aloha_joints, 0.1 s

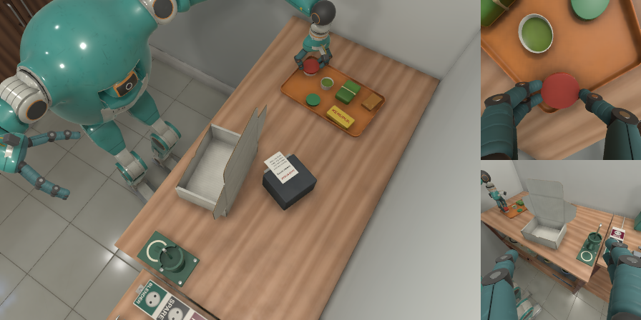R joints 22 80 66 134 -65 83 -77, 362 -278 1126, 62 57 -53, 68 -74 0, 126, tips 0 -75 146, 12 74 147, -12 74 147. L joints 55 91 -24 82 -90 93 -117, 491 535 841, 0 1 -100, -56 -83 0, 54, tips 0 36 145, 12 -35 147, -12 -35 147. Torso joints 374. Base. Camera 908 -279 1904, -30 31 -90, 74 67 -1
[0.966, 1.584, -0.410, 1.432, -1.576, 1.618, -2.035, 0.42, 0.000, 0.036, 0.145, 0.012, -0.035, 0.147, -0.012, -0.035, 0.147, 0.387, 1.390, 1.149, 2.338, -1.128, 1.448, -1.351, 1.00, 0.000, -0.075, 0.146, 0.012, 0.074, 0.147, -0.012, 0.074, 0.147, 0.374, 0.000, 0.000, 0.000]

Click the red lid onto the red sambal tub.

[0.964, 1.583, -0.411, 1.431, -1.576, 1.616, -2.036, 0.31, 0.000, 0.034, 0.145, 0.012, -0.034, 0.147, -0.012, -0.033, 0.147, 0.387, 1.390, 1.148, 2.338, -1.128, 1.448, -1.351, 1.00, 0.000, -0.075, 0.146, 0.012, 0.074, 0.147, -0.012, 0.074, 0.147, 0.374, 0.000, 0.000, 0.000]
